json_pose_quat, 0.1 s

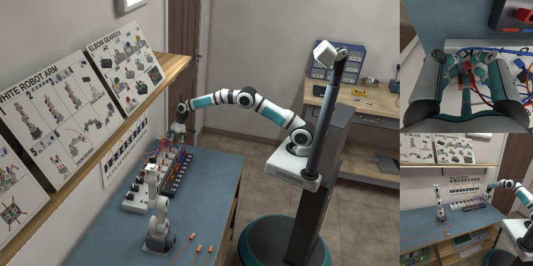R 788 173 66, 13 20 -97, 52 82 24, 36, tips 0 -27 146, 25 -8 146, 16 20 146, -15 21 146, -23 -7 146. Base. Camera -298 1647 1289, 44 -72 -53, -84 -55 5
{"arm": {"position": [0.788, 0.173, 0.066], "rotation": [0.035, 0.275, 0.954, 0.114], "gripper": 0.036, "thumb": [0.000, -0.027, 0.146], "index": [0.025, -0.008, 0.146], "middle": [0.016, 0.020, 0.146], "ring": [-0.015, 0.021, 0.146], "little": [-0.023, -0.007, 0.146]}, "base": [0.000, 0.000, 0.000]}

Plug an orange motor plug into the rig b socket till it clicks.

{"arm": {"position": [0.788, 0.174, 0.067], "gripper": 0.037, "middle": [0.015, 0.021, 0.146], "little": [-0.024, -0.008, 0.146]}}
